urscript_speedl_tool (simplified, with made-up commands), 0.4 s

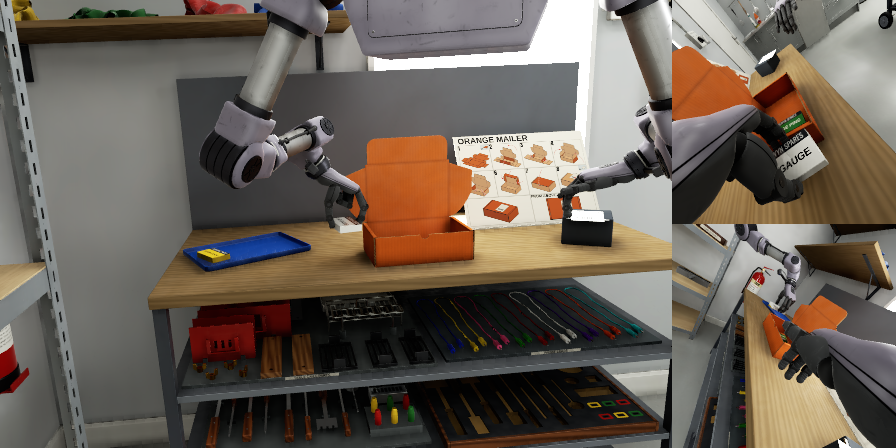R 537 288 1183, -29 95 11, -88 -31 36, 0, tips 56 104 74, 23 78 125, 5 73 129, -13 74 121, -40 102 103. L 11 307 1299, -1 100 0, -96 0 -26, 50, tips 15 -13 124, 23 -78 125, 5 -77 125, -12 -42 56, -28 -39 51. Base. Camera 1214, -1 23 97, 100 4 0

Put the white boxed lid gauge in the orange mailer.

right: speedl(in_tool([0.000, 0.000, 0.000, 0.00, 0.00, 0.00]), a=5)
right: rq_move(255)
right: set_thumb([0.000, 0.000, 0.000])
right: set_index([0.000, 0.000, 0.000])
right: set_middle([0.000, 0.000, 0.000])
right: set_ring([0.000, 0.000, 0.000])
right: set_little([0.000, 0.000, 0.000])
left: speedl(in_tool([-0.004, -0.218, 0.007, 0.00, -0.01, 0.27]), a=5)
left: rq_move(162)
left: set_thumb([0.000, 0.000, 0.000])
left: set_index([0.000, 0.000, 0.000])
left: set_middle([0.000, 0.000, 0.000])
left: set_ring([0.000, 0.000, 0.000])
left: set_little([0.000, 0.000, 0.000])
set_base([0.000, 0.000, 0.000])
